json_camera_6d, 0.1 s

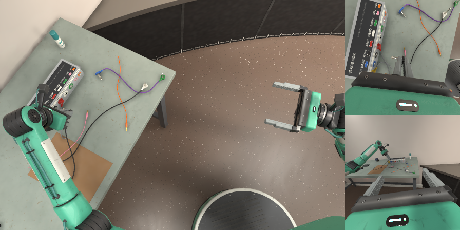R 301 -36 756, -95 -26 17, 29 -92 25, 110. L -370 -7 893, 19 -12 98, 91 40 -13, 6. Camera 959, -1 -31 -95
{"right": {"position": [0.301, -0.036, 0.756], "rotation": [-0.098, -0.285, -0.954, 0.294, -0.924, 0.246], "gripper": 0.110}, "left": {"position": [-0.370, -0.007, 0.893], "rotation": [0.372, -0.911, -0.180, 0.910, 0.396, -0.126], "gripper": 0.006}}

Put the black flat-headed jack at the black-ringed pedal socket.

{"right": {"position": [0.301, -0.036, 0.756], "rotation": [-0.096, -0.284, -0.954, 0.293, -0.924, 0.245], "gripper": 0.110}, "left": {"position": [-0.401, -0.007, 0.930], "rotation": [0.370, -0.886, -0.279, 0.905, 0.412, -0.108], "gripper": 0.000}}
